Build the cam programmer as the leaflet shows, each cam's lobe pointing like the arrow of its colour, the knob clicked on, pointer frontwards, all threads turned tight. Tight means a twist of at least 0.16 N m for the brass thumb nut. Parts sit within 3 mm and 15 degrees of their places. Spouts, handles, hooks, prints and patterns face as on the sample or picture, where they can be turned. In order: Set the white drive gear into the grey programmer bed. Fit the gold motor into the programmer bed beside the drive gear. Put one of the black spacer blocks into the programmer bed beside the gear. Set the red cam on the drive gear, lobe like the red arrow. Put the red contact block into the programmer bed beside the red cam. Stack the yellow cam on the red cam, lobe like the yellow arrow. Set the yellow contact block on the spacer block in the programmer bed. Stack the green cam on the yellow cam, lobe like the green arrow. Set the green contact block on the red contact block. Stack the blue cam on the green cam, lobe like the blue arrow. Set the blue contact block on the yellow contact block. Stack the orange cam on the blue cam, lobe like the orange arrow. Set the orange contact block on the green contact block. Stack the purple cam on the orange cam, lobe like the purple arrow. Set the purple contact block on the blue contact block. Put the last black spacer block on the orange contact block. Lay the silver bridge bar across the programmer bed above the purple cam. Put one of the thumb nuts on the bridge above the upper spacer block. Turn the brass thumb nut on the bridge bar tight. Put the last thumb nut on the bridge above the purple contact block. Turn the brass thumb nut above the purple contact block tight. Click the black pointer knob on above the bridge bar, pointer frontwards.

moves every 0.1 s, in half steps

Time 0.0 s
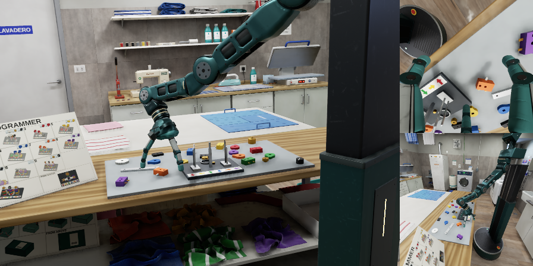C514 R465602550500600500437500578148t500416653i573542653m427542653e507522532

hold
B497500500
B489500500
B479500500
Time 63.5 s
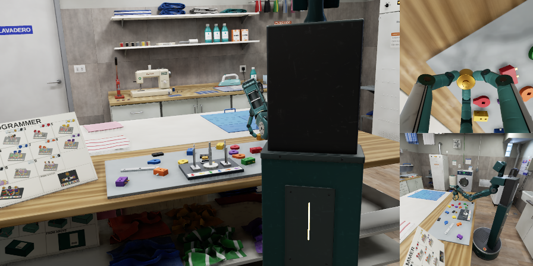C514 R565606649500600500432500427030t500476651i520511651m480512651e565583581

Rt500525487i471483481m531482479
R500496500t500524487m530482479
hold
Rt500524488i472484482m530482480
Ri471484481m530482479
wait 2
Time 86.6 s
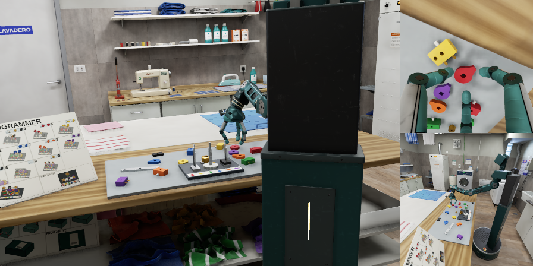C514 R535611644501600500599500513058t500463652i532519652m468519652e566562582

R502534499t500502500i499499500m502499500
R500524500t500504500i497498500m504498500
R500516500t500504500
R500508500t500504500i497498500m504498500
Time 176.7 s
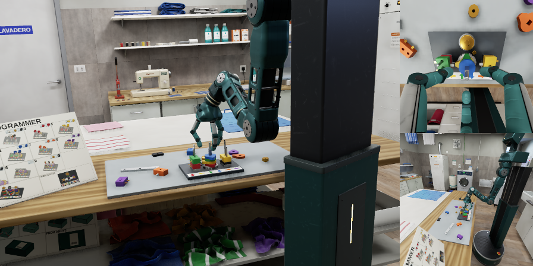C514 R504591569499600501597501475060t500462652i533519652m467519652e541564509

R488432544499494498500
R478442567500492500500t500502500i498499500m503499500
R473446586500490500500t500510497i488493496m513493496
R471450595499488498500t500501500i499499500m501499500
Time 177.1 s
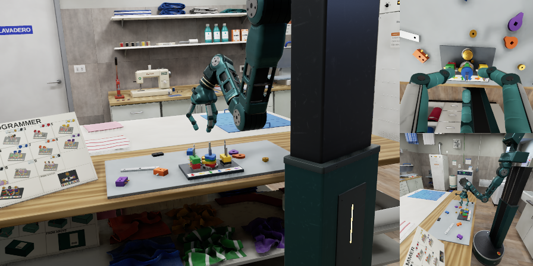C514 R500577583500600500598501481049t500467652i528516652m472516652e535558528

R472450596500486500500
R472450596500486500500
R472452596500486500500m497502501
R469452596501486502500
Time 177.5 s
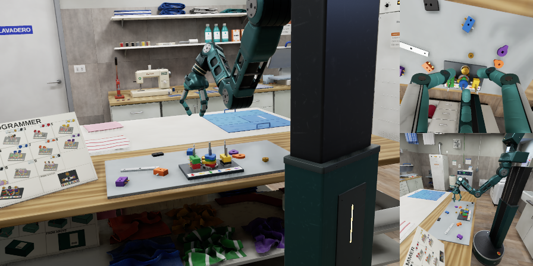C514 R494566604500600499600500491050t500467652i529517652m472516652e529543549

R469454596503486501500
R471456595502486499500
R475458585500486500500
R477464570503488501500
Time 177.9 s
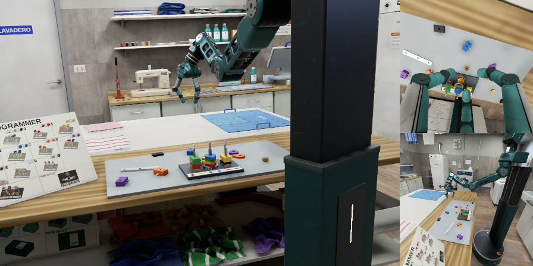C514 R487556624500600499600500502050t500467652i529517652m471517652e524520566

R485476550503492501500
R490486531
R496494514503498501500
hold
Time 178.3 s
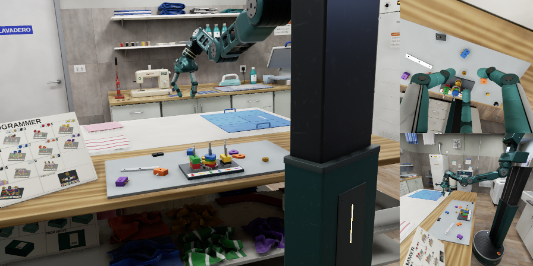C514 R485552632500600500600500506050t500467652i529517652m471517652e522507571

R500500500500500500500
hold
hold
R500502500
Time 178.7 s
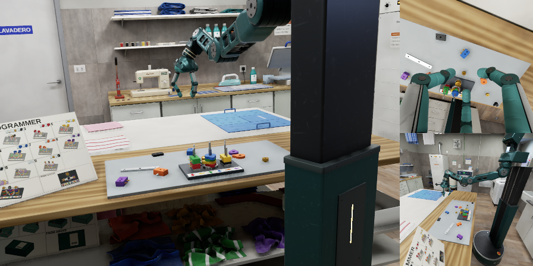C514 R485552632500600500600500506050t500467652i529517652m471517652e522507571

R500508500e500506500
R500518500e500516500
R500528500e500528500
R500536500e500538500
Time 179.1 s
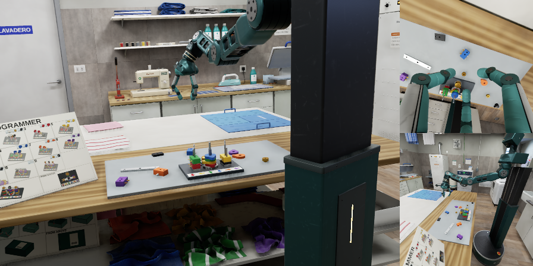C514 R485556632500600500600500506050t500467652i529517652m471517652e522511571

R500544500e500542500
R500550500e500542500
R500546500e500540500
R500538500e500540500
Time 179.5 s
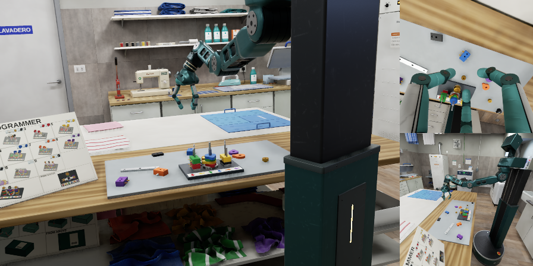C514 R485566632500600500600500506050t500467652i529517652m471517652e522520571

R500540500e500542500
R499544498e500544500
R500540500e500540500
R500540500e500540500
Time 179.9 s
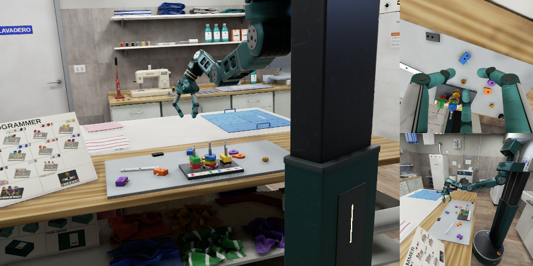C514 R485576632500600500600500506050t500467652i529517652m471517652e522529571

R500538500e500540500
R500540500e500542500
R500544500e500544500
R500544500e500544500
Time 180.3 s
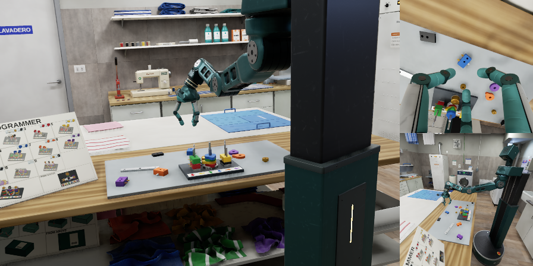C514 R485585632500600500600500506050t500467652i529517652m471517652e522539571

R500542500e500544500
R500542500e500544500
R500544500e500544500
R500544500e500544500
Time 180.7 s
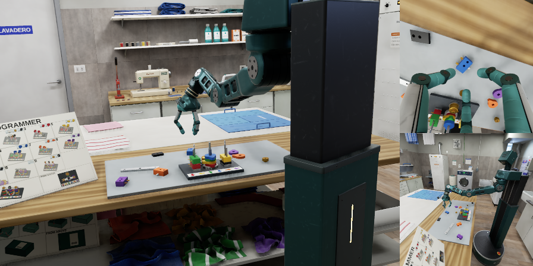C514 R485595632500600500600500506050t500467652i529517652m471517652e522548571

R500542500e500544500
R500542500e500544500
R500540500e500542500
R499532498e500538500
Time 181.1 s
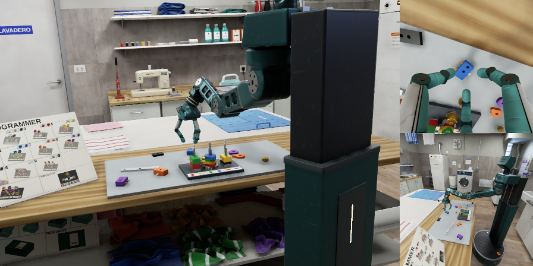C514 R485604632500600500600500506050t500467652i529517652m471517652e522558571

R499522498e500528500
R500512500e498514501
hold
hold
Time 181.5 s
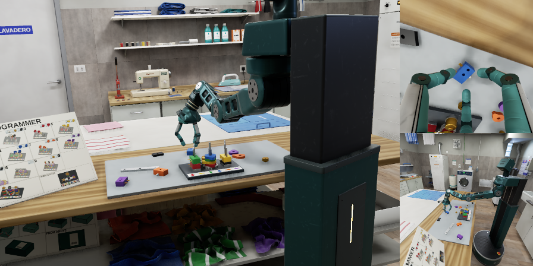C514 R485607632500600500600500506050t500467652i529517652m471517652e522562571

hold
hold
R500516500
R502530499
R502532499
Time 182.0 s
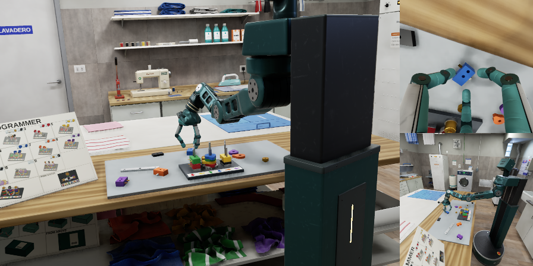C514 R485610632500600500600500506050t500467652i529517652m471517652e522563571

R502528499t500502500i498499500m502499500
R500520500t500504500i496498500m504498500
R500514500t500504500m504498500
R500508500t500504500i496498500m504498500
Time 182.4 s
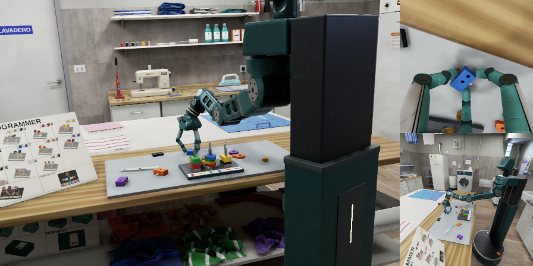C514 R485615632500600500600500506044t500470652i526515652m474515652e522564570

Rt500504500i496498500m504498500
Rt500502500i497498500m504498499
Rt500512496i485491494m516491493
Rt500517493i479488489m522487489
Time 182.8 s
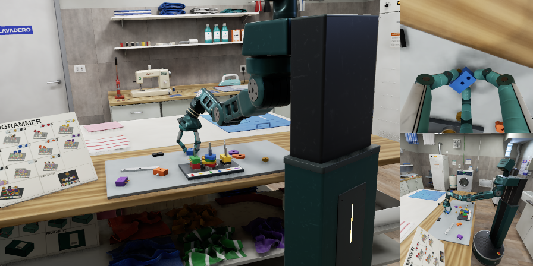C514 R485615632500600500600500506033t500474652i521512652m479512651e522565570

Rt500514494i484491492m517490492
Rt500510496i489493495m513492494
R500496500t500509497i490494496m512493495
R500488500i491495496m511493495e500490500
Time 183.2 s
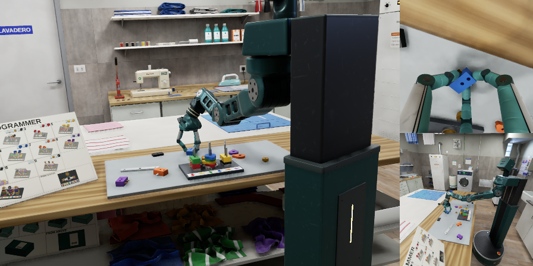C514 R485615632500600500600500506031t500475652i520512651m479512651e522565570

R500478500t500508497m510494495e500478500
R500470500i492495497m509494496e500470500
R500464500t500507497i493495497m509494496e500466500
R500456500i493496497m508494496e500464500
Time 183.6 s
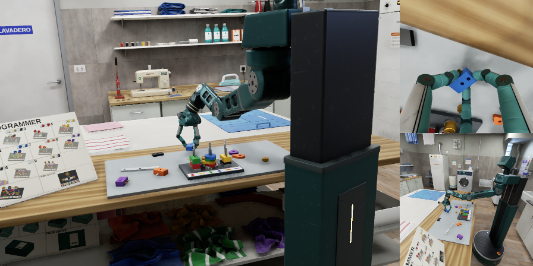C514 R485608632500600500600500506032t500475652i520512651m479512651e522559570

R500456500m508495496e500464500
R500462500m508495496e500466500
R500470500e502468499
R499468498i493495496m509494496e502468499
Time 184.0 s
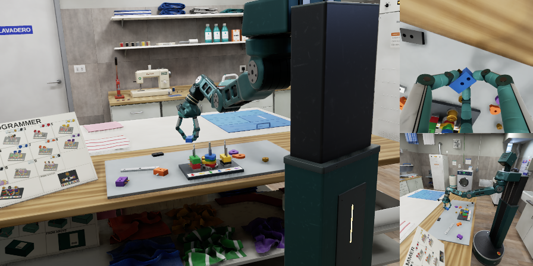C514 R485600632500600500600500506032t500475652i520512651m479512651e522551571

R499466498e502466499
R500464500t500508497i492495496m509493496e500464500
R500468500t500509497i492494497m510493496e500466500
R500466500t500510496i491494496m511492495e502466499
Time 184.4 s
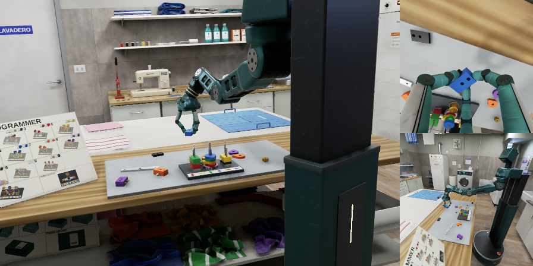C514 R485592632500600500600500506032t500475652i520512651m479512651e522543570

R500466500i490493496m511492495e502464499
R500464500i490493496m511492495e502462499
R500464500i491493496m511492495e502462499
R500462500i491493495m511492494e502464499
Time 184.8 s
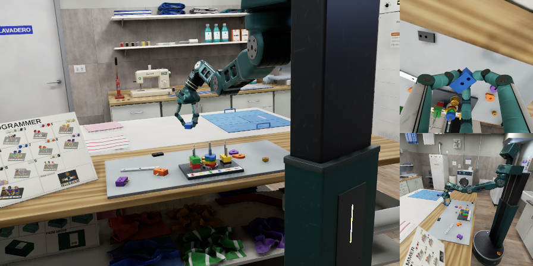C514 R485584632500600500600500506031t500475651i520512651m479512652e522535570

R500462500i491494496m511492495e500466500
R500466500t500509496i491494496m510492495e500468500
R500470500i491494496m510492495e502468499
R500466500i491494496m510492495e502466499
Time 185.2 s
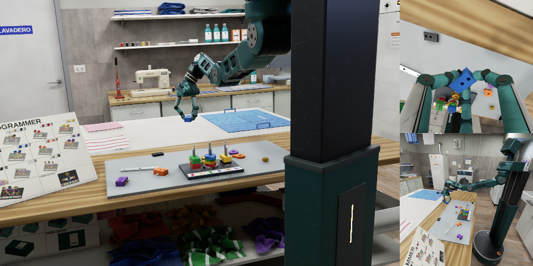C514 R485577632500600500600500506031t500475651i520512651m479512651e522528570

R500466500i491494496m510492495e502466499
R500466500i491493496m511491495e502466499
R500466500t500510496i490493495m511491494e502466499
R500464500i490493495m511491494e500466500
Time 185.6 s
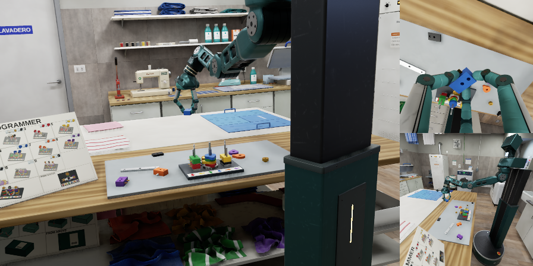C514 R485569632500600500600500506031t500475651i520512651m479512651e522520570

R500468500i490493495m511491494e502468499
R500470500i490493495m511491494e502468499
R499468498i490493495m511491494e502468499
R500466500i490493495m511491494e502466499
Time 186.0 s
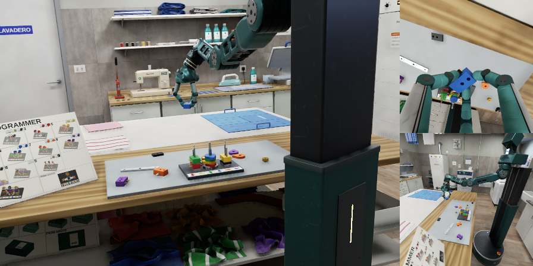C514 R485562632500600500600500506031t500475651i520512651m479512651e522513570

R500464500i490493495m511490494e500466500
R500468500i490493495m511490494e502468499
R500468500i490493495m511490494e502468499
R500468500i491493495m511490494e502468499
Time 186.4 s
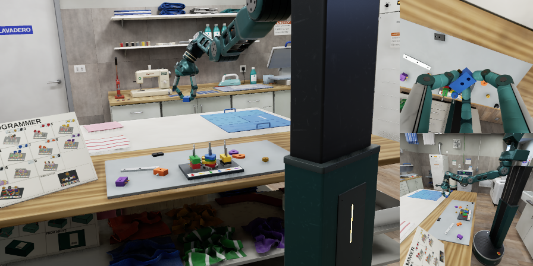C514 R485555632500600500600500506031t500475651i520512651m479512651e522506570

R500466500i491492495m511490494e500468500
R500468500i491492496m511490494e502468499
R500472500i490492496m511490494e502468499
R500478500t500511496i490492496m511490494e501470497
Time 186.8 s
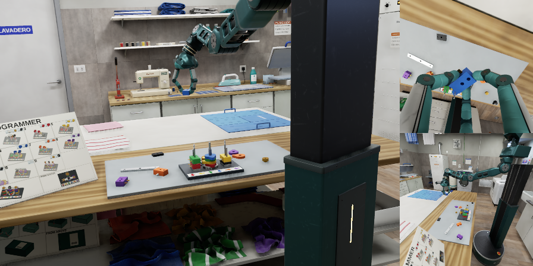C514 R485548632500600500600500506031t500475651i520512651m479512651e522498570

R500486500i490492495m511490494e501478497
Rt500510496i491492495m511490494e501490497
Ri491493495m510490494
R500498500t500509497i492493496m509490495
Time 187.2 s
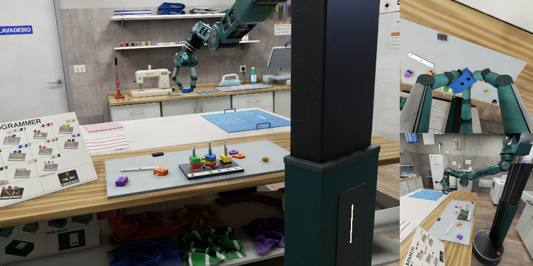C514 R485546632500600500600500506031t500475651i520512651m479512651e522496570

Ri493493496m509491495
Rt500509496i492493496m509490495
R501500497501498502500i493493496m509491495
R504504491506488503500i493494496m508491495
R509508483515474506500i493493496m509491495
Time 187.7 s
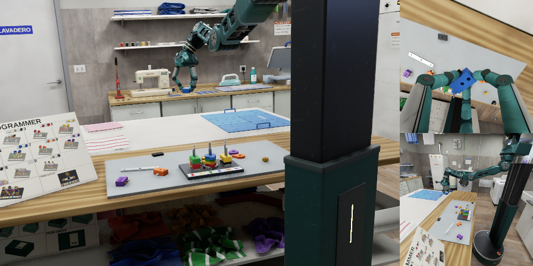C514 R485546631499600502599501510032t500475651i520512651m479512651e523499569

R517514472526454506500t500510496i491492496m510490494
R521520460538440506500t500511495i489491495m512488493
R523524455549436502500t500512495i489491495m512488493
R525524454559434499500i489491494m512488493
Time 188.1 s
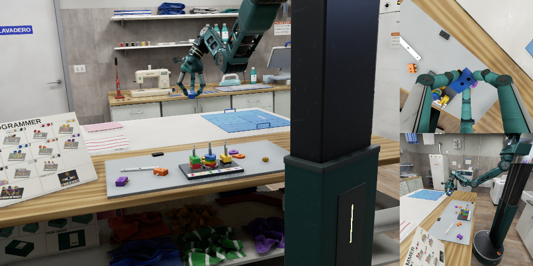C514 R489551625489595528587496549031t500475651i520511651m479512651e528519558

R525524454564434496500i490491495m512488493
R525526454569438489500i490491495m512488493
R525528454568440478500i490491495m512488493
R525528451565440465500i490491495m512488493
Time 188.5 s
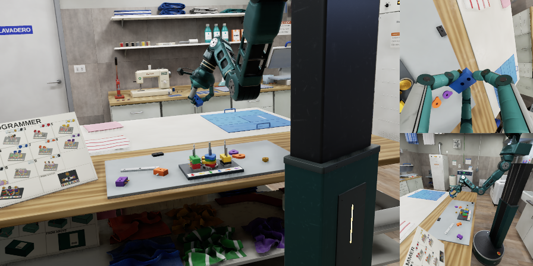C514 R495556615474573563554457573031t500476651i520511651m479512651e535539536

R525528451559442453500i490491495m512488493
R526530449551442444500i490491495m512488493
R528530448540444436500i490491495m512488493
R528532448531446430500i490491495m512488493
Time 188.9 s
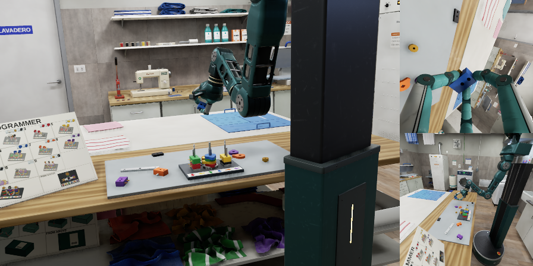C514 R501562604468557575497420560031t500476651i520511651m479512651e538548517

R529530449525446426500i490491495m512488493
R529530449519444423500i490491495m512488493
R527530450508444424500i490491495m512488493
R528528452499442425500i490492495m512488493
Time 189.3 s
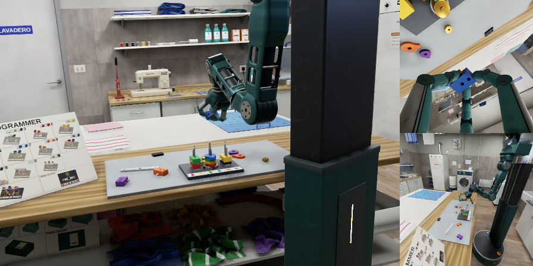C514 R507569593470564571433433533031t500476651i520511651m479512651e540550506

R527526455491440427500i490492495m512488493
R526526456481438430500i491492495m512488493
R525526458471436436500i491492495m512488493
R522526462463434443500i491492495m512488493
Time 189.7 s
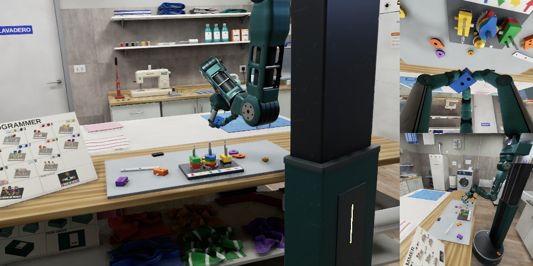C514 R513576582480585548402479496031t500476651i520512651m479512651e540550503

R520524466457438453500i491492495m512488493
R516524471453444462500i490491495m512488493
R513522479459456472500i490491495m512488493
R508518486470468483500i490491495m512488493
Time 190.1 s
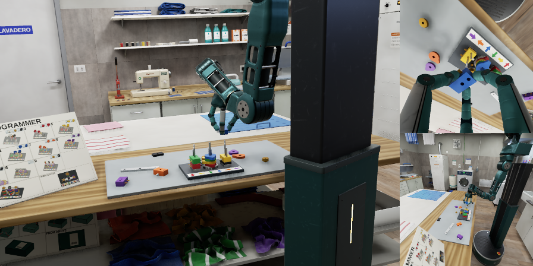C514 R518581575495599513409501459031t500476651i520511651m479512651e537549508

R504514491478482489500i490491495m512487493
R501510497485494494500i491491495m512487493
R500508500492498498500i491491495m512487493
R500506500497500499500i491491495m512487493
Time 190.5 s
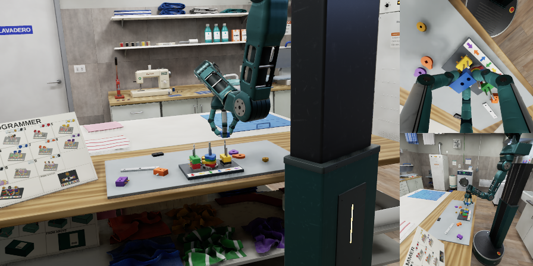C514 R518584574500600500413500451031t500476651i520512651m479512651e536549512

R500504500i491491495m512487493
Ri491491496m512487493
Ri491491496m512487493
Ri491491496m512487493
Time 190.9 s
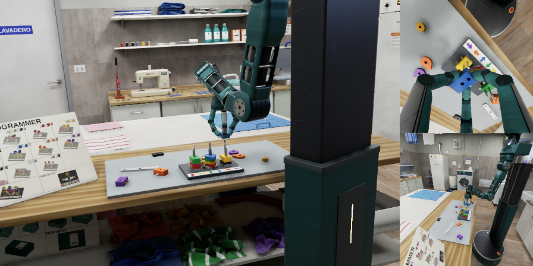C514 R518584573500600500413500451031t500476651i520512651m479512651e536549511

Ri491491495m512487493
R500500500503496501500i491492495m511488493
R502502499505492504500i492492495m511488493
R503506496505492504500i492492496m511488494
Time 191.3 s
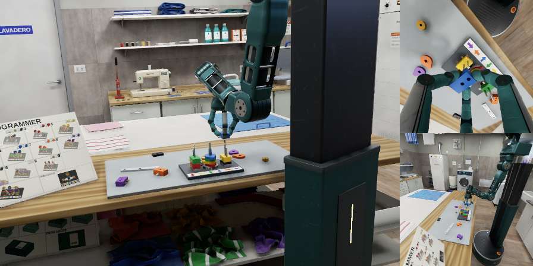C514 R518585574498600502414500448031t500476651i520512651m479512651e537549510

R503510496505494504500i491492496m511488493
R502512499504496503500i491491496m512487493
R501516502i491491495m512487493
R500518500i491491495m511487493
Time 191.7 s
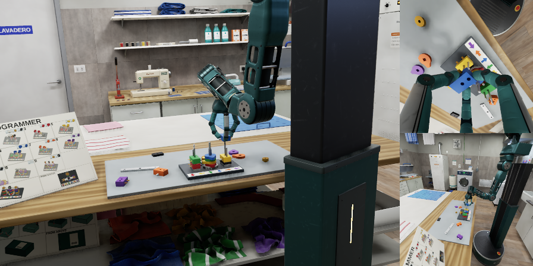C514 R519587573496600504416499446031t500476651i520512651m479512651e539550507

R500518500i491492495m511487493
R500518500i492492496m511487493
R500518500i492492496m511487493
R500520500i492492496m511487493
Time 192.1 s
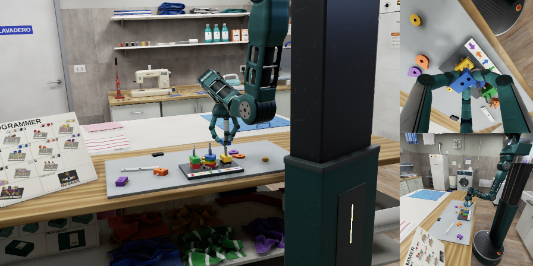C514 R519592573496600504416499446031t500476651i520512651m479512651e539550506

R500522500i492492496m511487493
R500532500i492492496m511487493
R500540500i492492496m511487493
R500538500i492492496m511487493
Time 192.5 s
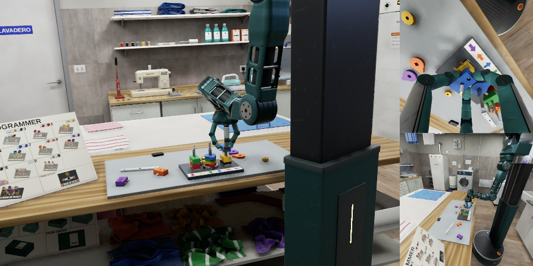C514 R519598573496600504416499446031t500476651i520512651m479512651e540550505

R500528500i492492496m511487493
R500514500i492492496m511487493
R500504500i492492496m511487493
Ri492492496m511487493
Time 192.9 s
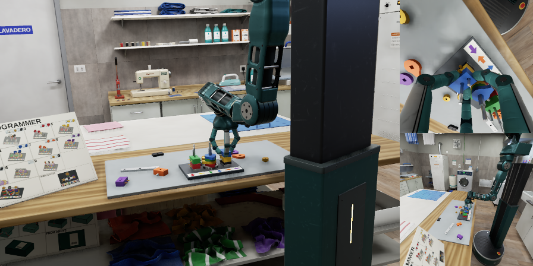C514 R519602573496600504416499446031t500476651i520512651m479512651e540550505

Ri492492496m511487493
Ri492492496m511487493
Rt500510496i494493497m510491495
Rt500504499i497497499m503496498
R500502500t500499500i501500500m499500500
Rt500499500
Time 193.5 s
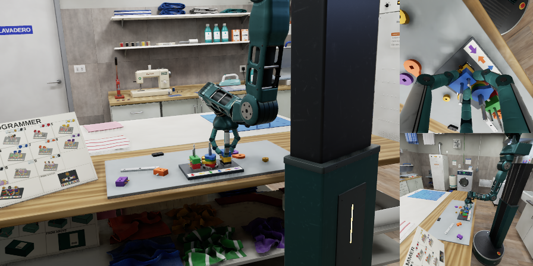C514 R519603573496600504416499446034t500474652i521512651m478513652e540550505

R500498500t500498500i502501500m499501500
R500492500t500498500i502501500m498501500
R500484500t500495500i505503500m495503500
R500466500t500495500i506503500m494503500
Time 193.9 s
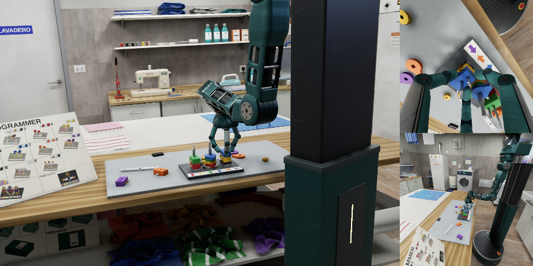C514 R519600573496600504416499446041t500470652i524514651m475514652e540550505

R500446500i505503501
R500430500t500498501m497502501
R500422500t500497501i504502501m497502501
R500434500
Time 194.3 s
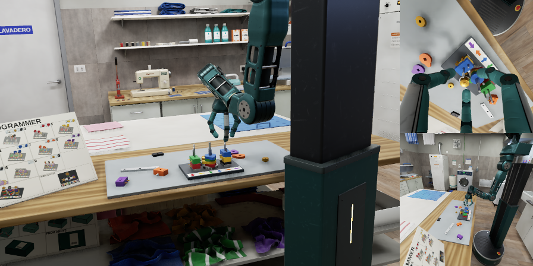C514 R519584573496600505416499446051t500466652i529517652m470517652e538550507

R500454500t500498500
R500476500
Rt500499500
hold
hold
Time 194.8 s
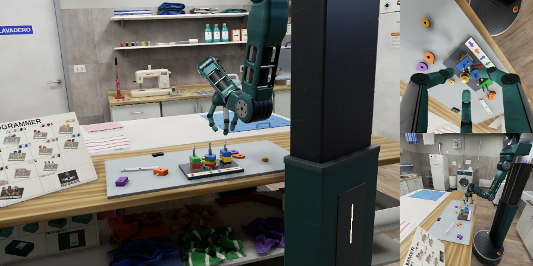C514 R519580573496600504416499446054t500465652i530517652m470518653e537549509

B500500496
B500500485
B500500468
R503500501 B500500453
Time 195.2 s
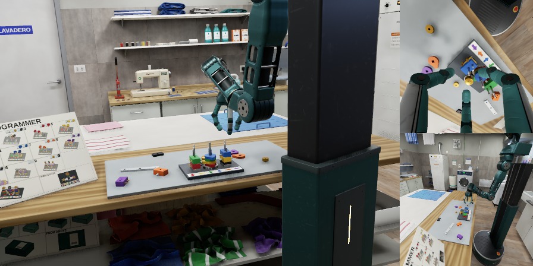C514 R525580576497600505413499451054t500465652i530517652m470518653e539549510

B500500441
B500500435
B500500435
B500500440
